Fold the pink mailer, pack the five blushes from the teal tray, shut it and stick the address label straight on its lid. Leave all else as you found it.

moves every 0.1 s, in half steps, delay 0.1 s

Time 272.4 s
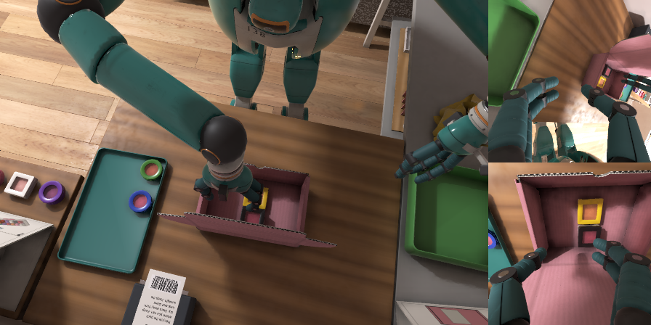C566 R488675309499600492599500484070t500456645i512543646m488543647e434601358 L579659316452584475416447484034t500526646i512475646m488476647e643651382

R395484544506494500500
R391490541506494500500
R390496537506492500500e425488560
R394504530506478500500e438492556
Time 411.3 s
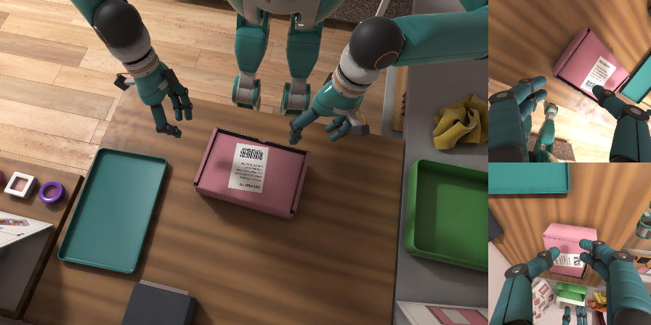C566 R464662346526594476518520596029t500476646i512523647m488523647e409576415 L533654335479597488408476470070t500544645i512457646m488457647e614615368

done
